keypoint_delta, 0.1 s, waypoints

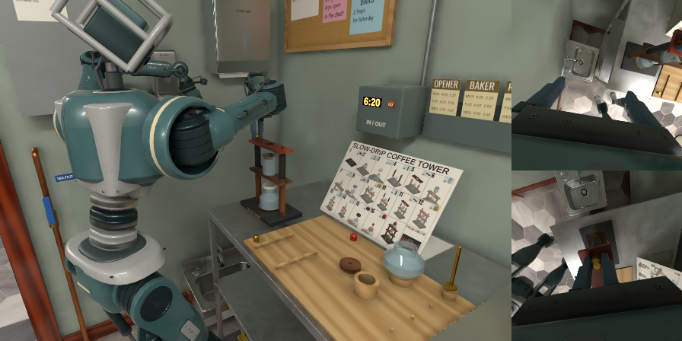R -1 276 1183, 0 100 0, 88 0 48, 18. L -237 218 1282, 29 95 8, 50 -8 -86, 110. Base. Camera 566, -1 33 94, 100 2 0

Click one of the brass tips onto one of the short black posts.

R500500499489500496509500508 L499500501502499499501501498 B500500500
